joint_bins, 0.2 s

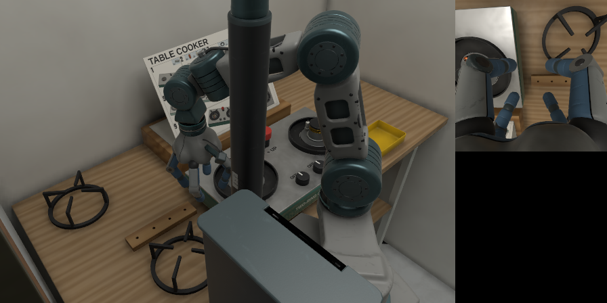R joints -43 -79 10 111 2 64 -10, 12 390 176, 5 -6 -100, -66 75 -8, 71, tips 0 -45 157, 45 0 157, 0 45 157, -45 0 158. Torso joints 588. Base. Camera -377 -168 832, 49 59 -64, 76 -65 -2

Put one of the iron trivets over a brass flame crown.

106 128 141 114 123 134 155 113 128 128 128 128 128 128 128 128 129 128 128 128 128 128 128 128
